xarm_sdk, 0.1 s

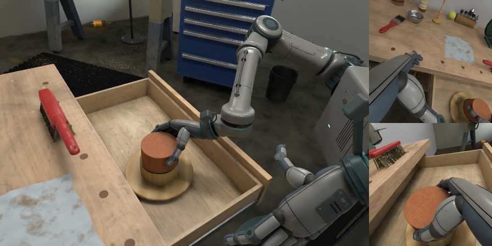R 595 93 109, 55 53 -64, 65 -76 -8, 93, tips 16 -1 124, 20 109 115, 4 107 122, -13 105 119, -28 101 98. L 408 314 290, 56 -57 -61, -45 -82 35, 93, tips 15 37 105, 21 -130 99, 4 -132 103, -13 -133 99, -32 -124 77. Camera 501 564 621, 6 -76 -65, -99 -14 7
right.set_servo_cartesian([595.4, 93.2, 108.9, -173.1, -49.7, 35.1])
right.set_gripper_position(850)
right.move_thumb(15.9, -1.3, 123.6)
right.move_index(20.5, 108.9, 114.9)
right.move_middle(3.8, 106.8, 122.2)
right.move_ring(-13.1, 105.4, 119.1)
right.move_little(-28.2, 101.5, 98.0)
left.set_servo_cartesian([407.8, 314.4, 290.0, 149.8, -45.3, -6.2])
left.set_gripper_position(850)
left.move_thumb(14.6, 36.6, 105.2)
left.move_index(21.4, -130.3, 98.8)
left.move_middle(4.0, -131.9, 102.8)
left.move_ring(-12.6, -132.6, 99.1)
left.move_little(-32.1, -123.7, 77.0)

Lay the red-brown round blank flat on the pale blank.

right.set_servo_cartesian([594.5, 92.7, 107.9, -173.1, -49.6, 35.1])
right.set_gripper_position(781)
right.move_thumb(15.9, -2.3, 123.6)
right.move_index(20.5, 109.9, 114.9)
right.move_middle(3.8, 107.8, 122.1)
right.move_ring(-13.1, 106.4, 119.1)
right.move_little(-28.2, 102.1, 98.1)
left.set_servo_cartesian([407.5, 314.4, 290.1, 149.8, -45.4, -6.2])
left.move_thumb(14.9, 36.9, 104.6)
left.move_index(21.3, -130.8, 99.0)
left.move_middle(4.1, -131.5, 103.4)
left.move_ring(-12.6, -131.9, 99.3)
left.move_little(-32.0, -124.1, 77.1)
